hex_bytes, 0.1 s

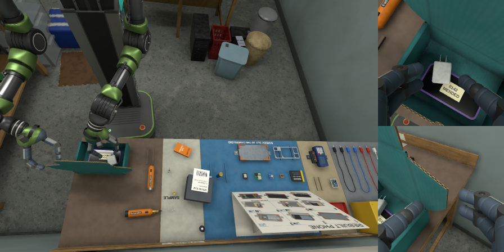R -460 796 170, 49 50 -71, -80 -7 -60, 45, tips 0 -32 146, 12 30 146, -12 30 146. L -263 847 228, 20 88 -43, -91 0 -41, 45, tips 0 32 145, 12 -31 147, -12 -31 147. Base. Camera 958, 11 91 41, 99 -12 0

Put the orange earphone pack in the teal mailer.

800800800800800800A5180080080080080080080080080081E7AE7F180E7FE7E79DC80083A8008007C58008007C5800800800800
